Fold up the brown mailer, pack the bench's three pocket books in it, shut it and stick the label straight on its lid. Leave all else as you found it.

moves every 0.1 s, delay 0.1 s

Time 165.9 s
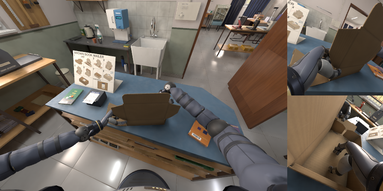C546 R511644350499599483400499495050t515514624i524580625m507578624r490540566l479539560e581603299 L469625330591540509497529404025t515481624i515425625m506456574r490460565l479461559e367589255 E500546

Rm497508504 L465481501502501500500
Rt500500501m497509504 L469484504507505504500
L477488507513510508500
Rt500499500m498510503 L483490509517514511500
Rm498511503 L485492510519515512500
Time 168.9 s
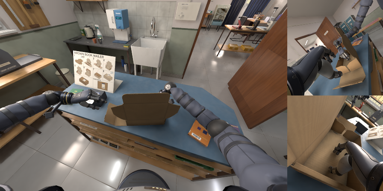C546 R512644350499599483400498495052t515513624i524580625m506580625r490540566l479539560e581603299 L437607339563577511425564486057t515497625i518407627m505443609r490460566l479461560e362566263 E500546

Li505488498m501453517
Rm497515503 Li503495498m501474502
Rt501500501 Lm501489499
hold
hold
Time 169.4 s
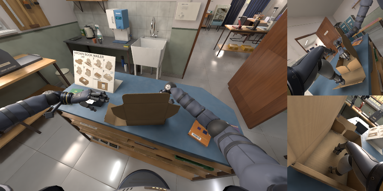C546 R512644350499599483400498495052t515513624i524580625m506581625r490540566l479539560e581603299 L437607339563577511425564486096t515512623i524398625m506395625r490460566l479461560e362566263 E500546

Rm498515503 L495507503500499500500t500490501i500503500m500506500
L491513504500497499500t500484502i500509500m500513501
Rm498513503 L489515504500496499500t500485501m500513500
L489515504500496499500t500488500i500505498m500512500
Rm498513504 L490515505500496499500t500489500i500507499m500512500
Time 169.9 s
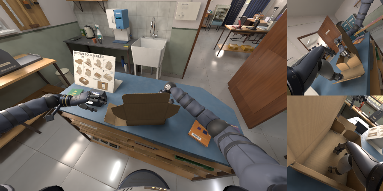C546 R512644350499599483400498495052t516513625i524580625m506582625r490540566l479539560e581603300 L433611339563576514426565483074t515496625i524408626m506407625r490460566l479461560e362567262 E500546

Rt499500500m499512504 L490515505500496499500t500488500i500511500m500512500
L490515504500496500500t500489500i500512500m500512500
L489515504500496500500t500491500i500512500m500511500
L490515504500496500500t500498500i500505500m500505500
Rm499512503 L490514504500496499500t500498500i500505500m500504500
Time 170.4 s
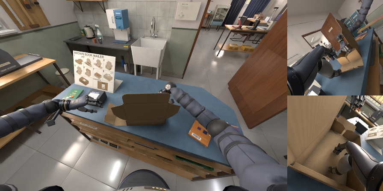C546 R512644351499599484400498495052t515513625i524580625m506581626r490540566l479539560e581603299 L428619341563575520428566478041t515480625i523424626m506426625r490460566l479461560e362568260 E500546

L490515504500496499500t500498499m500502499
L490515504500496499500t501488498i500507499m500507498r500499498l500500498
L490515504500496500500t500497500i500502500m500502500r499500500l500500499
Rm498511503 L491514504500496500500t500492498i500505499m500504499r500500499l500500499
L494509504t499505501i500498500m500497501r500500501l500500501
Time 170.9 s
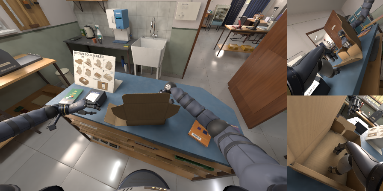C546 R512644351499599484400498496052t515513625i524580625m506581626r490540566l479539560e581603299 L423626342562574524431567473029t516474624i523429625m506431625r490460565l479461558e362571260 E500546

hold
L499501502499500500500
hold
Rm499511502
hold
Rm499510502
L501509502499500503500
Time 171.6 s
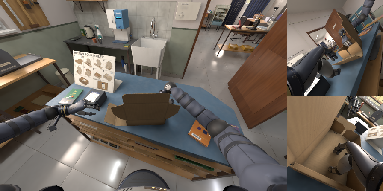C546 R512644351499599484400498496052t515513625i524580625m506581625r490540566l479539560e581603299 L422627342562574525431567472035t515478625i523428625m506428625r490460566l478461559e362571260 E500546

L503522503497500508500
Rt501500500 L504531504495501511500
L503533505494501513500
Rt501500499 L509527504495500510500
Rm498509503 L520515503498500505500
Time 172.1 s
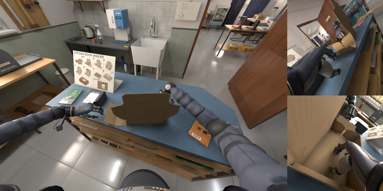C546 R512644350499599484400498495052t515513624i524580625m507581625r490540566l479539560e581603299 L424641343548586518420551468035t515478625i523428625m506428625r490460566l478461559e364574264 E500546

L528500503500500500500
L530488502502501495500
L530480503503502491500
L530478504504502491500e502501505
Rm499509503 L531481504504503490500m500499500
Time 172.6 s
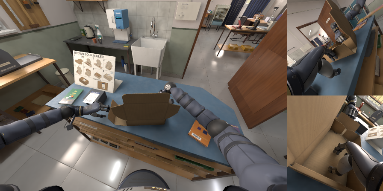C546 R512644350499599484400498495052t516513624i524580625m506581625r490540566l479539560e581603299 L440635344556581521425559472035t515478625i523428625m506429625r490460566l478461559e365576267 E500546

L533486504504506488500
L535493505503509487500
L536498507503512487500i501497501
L536501507502513489500
L535502507501513494500i501497501
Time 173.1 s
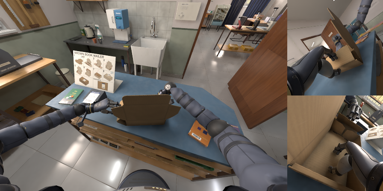C546 R512644350499599484400498496052t516513624i524580625m506581625r490540566l479539560e581603299 L457629345574566515435575486035t515478625i523429625m506428625r490460566l478461559e371583274 E500546

Rt499500501 L531502506500512501500i501498501
L526503505499510507500
L520506504499506514500i500501500
L514509503499503522500m500501500
Rm498508504 L509511502498501527500i499502499m500503500
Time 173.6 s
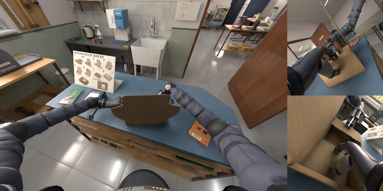C546 R512644350499599484400498496052t515514625i524580625m506581625r490540566l479539560e581603299 L471631346567574502426567498038t515478625i524426626m506426625r490460566l478461559e380585287 E500546

L507512502498500528500i499502499
L507512503499500528500
Rm499509503 L507510503499500528500
L505509503499500522500i500501500
L502508502499500511500r500500503
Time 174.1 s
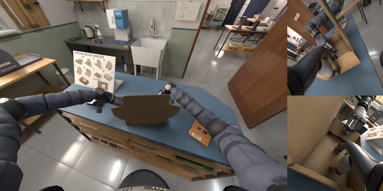C546 R512644351499599484400498496051t515513625i524580625m506580626r490540566l479539560e581603300 L473636347523597501403523497036t515479625i523428625m506428625r490460563l478461559e384567299 E500546

Li500501500
hold
Lr499500504
L499506501499500500500t501491498i500503500m500504499r500500503
Rm500508502 L498506501499500501500r500500501l501500499e502498502
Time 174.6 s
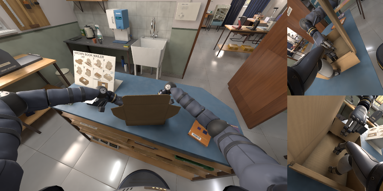C546 R512644351499599484400498496052t515513625i524580625m506581626r490540566l479539560e581604300 L473636347517598501402517497035t515479625i524428625m506428625r490460563l478461559e387562302 E500546

L497505501498500502500l501500498
Lt500492499i500503499m500503499r500500501
L498504501498500501500l500500498
L497504500499500501500m500504499r500500501
L497504500499500502500t500491498i499504499r499500500
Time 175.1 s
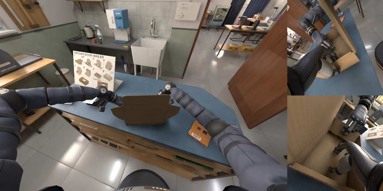C546 R511644351499599484400498496052t515514625i524580625m507581625r490540566l479539560e581603299 L472636347514599501401514497030t515475624i524430625m506430625r490459562l479461557e387559303 E500546

L496504500m500505499r500500499l500499499
Rm499506502 L496504500498500501500
Rt500499499 L495503500498500501500t501493499
L495503500499500501500i500505500m500506499
Rt500499500 L496503500499500501500m500506498
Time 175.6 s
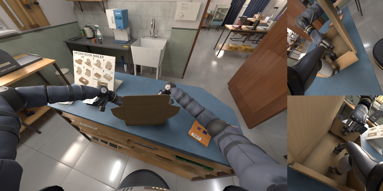C546 R511644350499599484400498496052t515514624i524580625m507582625r490540566l479539560e580603299 L471637346510600501401510497025t515470624i523431625m506431625r490458561l478460556e388557303 E500546

Rm498505503 L496503500499500502500i500506499m500507498
L495503500t501496499i500506499
L495503500499499501500
hold
Rm499504503 L496503500498500500500m499507498
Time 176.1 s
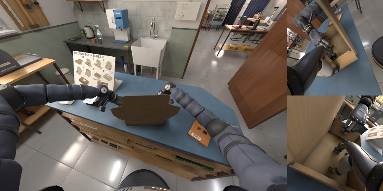C546 R511644350499599484400498495052t515514624i524580625m506582625r490540566l479539560e580603299 L470637346507600501400507497022t515468623i524432625m507432625r490459561l478460556e388556303 E500546

hold
hold
Rt500499500 L496503501499500492500t500498500
Rm499503503 L494502500500500485500
L493502500500500483500t500495499i499507498m500507498
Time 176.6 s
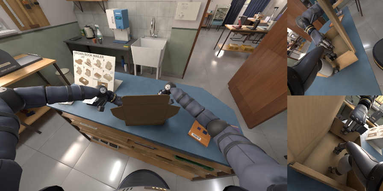C546 R511644350498599484400498495052t515513624i524580625m506582625r490540566l479539560e580603299 L470636346514599500401514497021t515469624i524433625m506433625r490459561l478460556e387558302 E500546

L494502501500500482500t501494499i499507498m500507498
L494502502500500482500t501494498i499508498m500508497
Rt500501500 L494502502500500483500t501492498i499508498m500508497
L495502502500500489500t501491498i499508498m500509497l501500499
Rm499503502 L497502502499500496500t501490498i499509498r500500499
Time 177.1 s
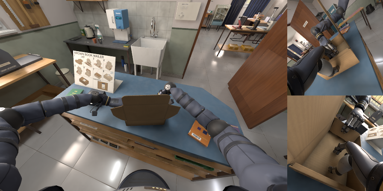C546 R511644350498599484400498495052t515513624i524580625m506581625r490540566l479539560e581604299 L470636346542591501409542498018t515467623i524434625m506434625r490459561l478460556e381573294 E500546

L499502502499499506500t502490497i499510497m499510496
L501503502499499514500t502489497m499511496
L502504502499500518500t502488496i498511496l500500499
L501504502498500517500
L500505502499500511500t502486495m500510496r500500499
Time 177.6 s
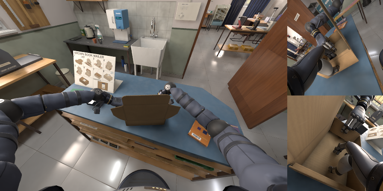C546 R511644351499599484400498496052t515513624i524580625m506581625r490540566l479539560e581604300 L470636346524597501403524497015t515466623i523437624m506437624r490459560l479460554e383566298 E500546

Lt502485494
Rt500499500 Lt502483494i499509498r500499499
Rm499502502 Lt502483494m500509497l500499499
L498504502t502482494i499510497m499510496
Lt502481493i498511497m499511496r500500499
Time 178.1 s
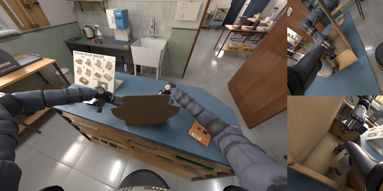C546 R511644351499599484400498496052t515513624i524580625m506581625r490540566l479539560e581604300 L470636346518598501402518497013t515465623i523438624m506438624r490458559l478459554e385561300 E500546

Rm499502502
Rm499501502 L499504502499500502500t503480492i498512496m500511495
Rm499501503 L499504502499500505500t503479491m500512495l500500499
L500504502499500506500t503478491i499513496r499499499
L500503502499500507500
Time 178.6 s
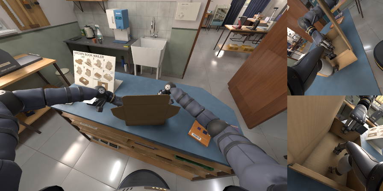C546 R511644351499599484400498495052t515513624i524580625m506581625r490540566l479539560e581604300 L470637346513599500401513497011t515464623i523439624m507439623r490458558l478459553e386560301 E500546

L499503502500500501500t503477490i498513495m499512495
L498502501500500491500t504476489r500500499
L496501501500500484500t504471487i497516494m499515494l501499499
L496501502500500481500
L496500502500500481500t504471486i498517493m499517492r500499499
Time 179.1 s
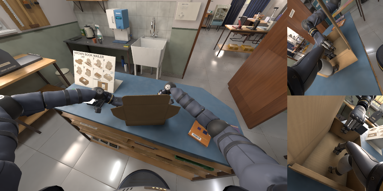C546 R511644350498599484400498495052t515513624i524580625m506580626r490540566l479539560e581604299 L470636346524597501403524497009t515464623i523439624m507439624r490457557l478458552e384563299 E500546

L496500502500500481500
L497500502500500486500
L498499501500499492500
hold
Rm499503502 Lt504472487i497519492m497519489l500500499
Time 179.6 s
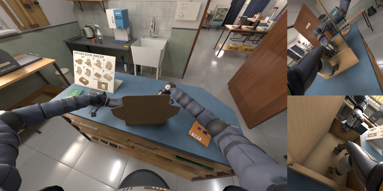C546 R511644350498599483400498495052t515513624i524580625m506580626r490540566l479539560e581604299 L469636346545589502411545497009t515463622i524439625m508439626r490456557l479458551e380575292 E500546

L501499501499501504500
L503500501499501512500
L504501501498500517500
L504503500498500519500
L502504500499500515500
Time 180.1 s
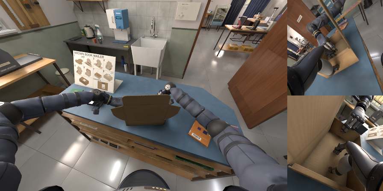C546 R511644350499599484400498495052t515513624i524580625m506580625r490540566l479539560e581604299 L470636346527596501404527497008t516463623i526440624m510440624r490457556l478458551e382568296 E500546

Li495516493m495516491
hold
L499504501
hold
Rm499502502 L499503503499500499500
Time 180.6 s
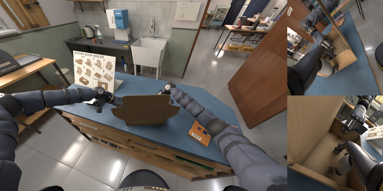C546 R511644351499599484400498495052t515513624i524580625m506581625r490540566l479539560e581604300 L470636346518598500402518497008t514464623i523441624m504441624r490457556l478458551e385562300 E500546

L498503503500500494500t506471486m501515492
L497502503500500489500
L497501502500500486500
L497500502501500485500
L497500502501500485500
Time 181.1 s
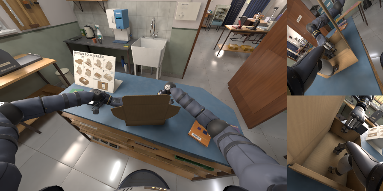C546 R511644350499599484400498495052t515513624i524580625m506581625r490540566l479539560e581604299 L470636346533594500406533498008t514463623i523440624m506440624r490456556l478458551e382568296 E500546

L497499502500499486500
Lt505472487m499517490
L500498502500500497500
hold
L501498502499500500500
Rt501501500 L502499502499500508500
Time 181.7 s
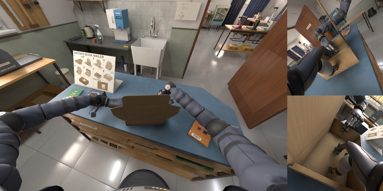C546 R511644350499599483400498495052t515513624i524580625m506581625r490540566l479539560e581603299 L469636346546589501411546498008t515463622i523440625m507440625r490456556l478458551e380576291 E500546

Rt501501501 L503500501499500516500
L504502501499500520500t505473488i497518492m498518490
L504503501499500519500
L502504502499500511500
Lt507471486i499515493m504514492
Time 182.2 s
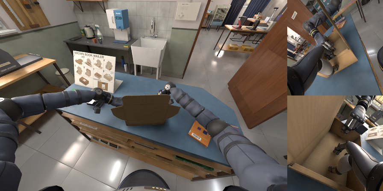C546 R511644351499599484400498495051t515514625i524580625m506581625r490540566l479539560e581603300 L470636346521598500402521498007t513464623i521442624m501442624r490457556l478458550e384564299 E500546

L498504503
Rt501499499
L499505501t504471487
L499508501
Rm499502503 L499512501
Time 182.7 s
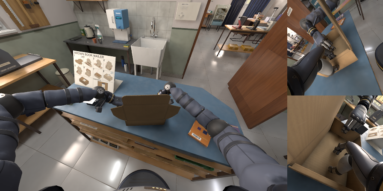C546 R511644350499599484400498495051t516513624i524580625m506581625r490540566l479539560e581603299 L470636346518598500402518497007t515464623i522442623m507442623r490457556l478458550e385562300 E500546

Rt499500500 L499515501
L499519501
L499523501499500501500t504469484i499512495m498512494
L499525500
Rm501502502 L499525500
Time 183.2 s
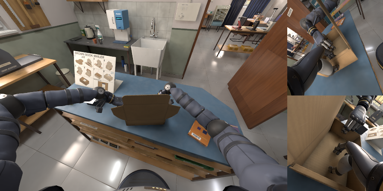C546 R512644351499599484400498496052t515513624i524580625m505580626r490540566l479539560e581604301 L470637348518598502402518498005t516463623i523443623m506443623r490456556l478458550e385563301 E500546

hold
hold
Rm501502502
Rm502502502
hold
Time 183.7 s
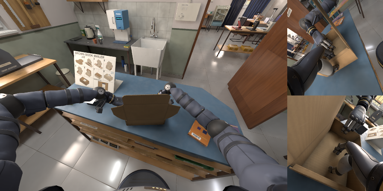C546 R512644351499599484400498496052t515513624i524580625m505580625r490540566l479539560e581604301 L470637348517598503402517498004t516462622i523444623m505444622r490456557l478458550e385563301 E500546

hold
L500525500496499501500
L499526501496499503500t503472487i498509497m500509496r500501499
L499526501496499504500t503473488
L499526501496499504500t503474488
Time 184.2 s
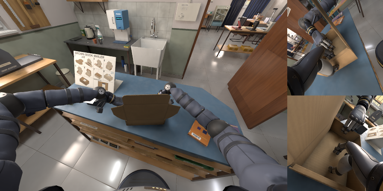C546 R512644352499599484400498496052t515513624i524580625m506581625r490540566l479539560e581604301 L470637348515599504401515498003t516462622i523444623m505444622r490456556l478458550e386562302 E500546

L499526500496499503500t503475489i499508497m500508496
Lt502476489
Lt502477490
Li499507497m500507497
Lt501482494i499505498m500506498
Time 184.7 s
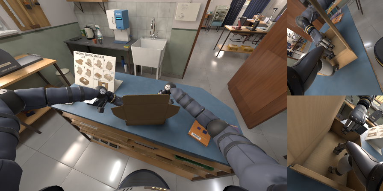C546 R512644351499599484400498496052t515513624i524580625m506581625r490540566l479539560e581604301 L470637348511599504401511498003t516462622i522444623m506444622r490456555l478458550e387559303 E500546

Rm501502501 Lt500494498i500502499m500502499
L499525500t500499500i500500501m499500500
Lt500498499i500499500r500500501
hold
Li500501500r500500501
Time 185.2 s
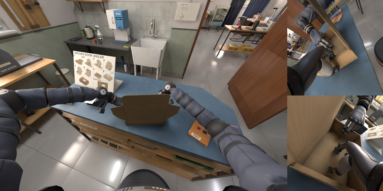C546 R511644351499599484400498496052t515514624i524580625m507582625r490540566l479539560e580604300 L470638348511599504401511498008t516467623i522444623m505444622r490457554l478458550e387560303 E500546

hold
Rm500500502 Lt501494498r500499502
Lt501492498
L496519499t501497498i500495500m501494500
Rt500499501m500500503 L496515499494500498500t500507500i501486501m501486502r499501505l501502503
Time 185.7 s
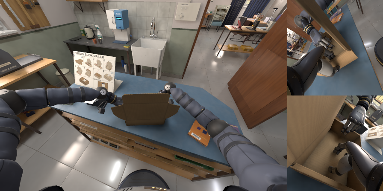C546 R511645351499599484400498496052t515513624i524580625m507581625r490540566l479539560e580604300 L470639348511599505401511498008t516467623i522445623m505444622r490456554l478458550e387560303 E500546

Rm500500503 L496509499495500496500t499510501i501486502m501486503r499502510l501502505
L496504500496500495500t499511502i501490502m500491502l501503505
Rm500500502 L498498500496500496500i501495501m500496501r500501513l500501505
L500484501497500497500t500503501r500500511l500500504
Rt499501499m499502502 L501469501m500499500r500500507
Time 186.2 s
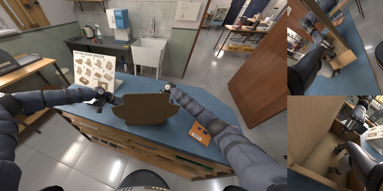C546 R511644350499599484400498496052t516512625i524580625m507579625r490540566l479539560e581603299 L470636346517599501401517497036t515479624i524429626m506428625r490459567l478461557e385562300 E500546

L500463501498500499500r500500499l501500502e495478497
Rt498501499 L500466500496499497500r500500498
Rm498502502 L499472500492498492500r500500498
Rt500500501 L498479498488497487500r500500498
L498485497485496483500
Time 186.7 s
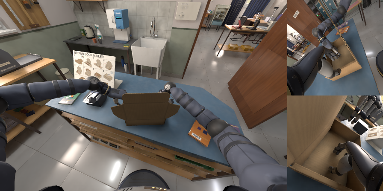C546 R511644350499599483400498495051t514513624i524580625m507580625r490540566l479539560e581603299 L470618345526596494403525494037t515479625i524428626m506428625r490459569l479461560e381554297 E500546

Rt501500500 L498487498484495481500
L498488498483495481500r500501499
L498488497483495481500
L499488496483495481500
L499490496484495482500r500500499
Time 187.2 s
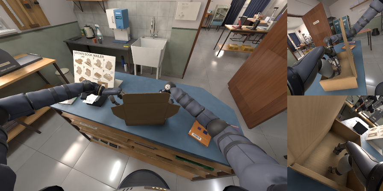C546 R511644350499599483400498495051t515514624i524580625m507580625r490540566l479539560e581603299 L470609341558577471418551474037t515479625i524428626m506428625r490460567l479461560e378564292 E500546

Rm498502502 L499494498490497489500
L500499501496499496500
hold
hold
Rm498503502
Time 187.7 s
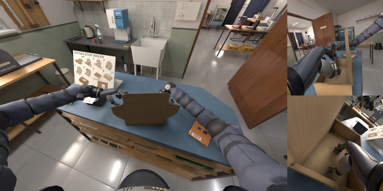C546 R511644350499599483400498495051t515514624i524580625m506580625r490540566l479539560e581603299 L470606340568564465427558464037t515479625i524428626m506428625r490460566l479461560e377568290 E500546

hold
Rt500499501m498503503
L501502501
hold
Rt501499500
L500501502
hold
L510503500
L526506495
L533506487
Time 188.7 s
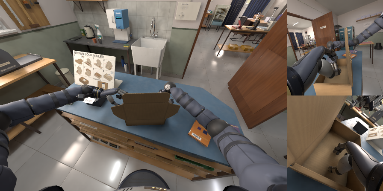C546 R511644350499599483400498495051t515513625i524580625m506580625r490540566l479539560e581603300 L471606340568564465427558464037t515479625i524428626m506428625r490460566l479461560e377569290 E500546

Rt501499499m498504502 L526502479
L515500471
L506501464501500501500
Rt499500500 L503506460502501502500t501500500
L502512460503502502500
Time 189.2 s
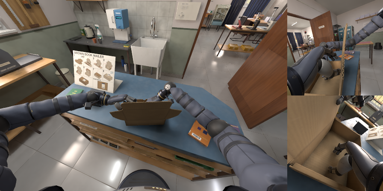C546 R511644350499599483400498495052t516512624i524580625m506580625r490540566l479539560e581603299 L483607326568565465426558465036t512479624i524428626m506428625r490460566l479461560e375570288 E500546

Rm499504503 L502520463503503503500t506502500
L502528467503502504500
Rt499501501 L502534473503502504500t505505501
L501539480503502504500t504506501
L500532488502502503500
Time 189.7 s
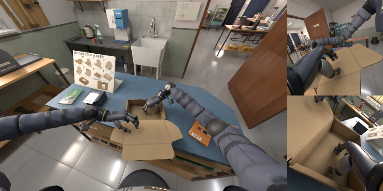C546 R511644350499599483400498495052t515513624i524580625m506580625r490540566l479539560e581603299 L483619307562571468422555471033t516475623i524428626m506428625r490460566l479461560e371572281 E500546

Rm498504503 L500516496t501506501
L500505501t499505501
Lt498505501
hold
L500501502500500500500t497503501
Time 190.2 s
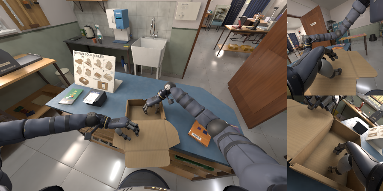C546 R511644350499599483400498495051t515513625i524580625m506580625r490540566l479539560e581603300 L483627303560573468420554474037t518479625i524428626m506428625r490460566l479461560e372575281 E500546

R502505500t499500499 L500495505t497503500
R503483501 L499478514498499498500t497502500
R503460501499501498500m499504502e508482510 L498464524496498496500t497502500
R501443501m501500499 L496460530495498495500t497500500
R505442498500502499500t501500500m502497497 L493464534496498496500t499499500
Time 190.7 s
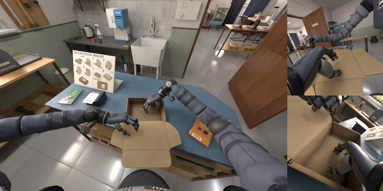C546 R512636350500598483400500496053t514514624i524580625m505584628r490540566l479539560e583600300 L483618308562571467422555471039t515482625i524428626m506428625r490460566l479461560e371571280 E500546

R513446498502506501500 L486469538497498497500t501497499
R523451498503510503500m501498499 L479472540498497498500
R533456497504514504500m500499500 L473471535500494503500
R539458496505517504500 L469469528503491508500
R540458495505518504500 L465466520507488513500
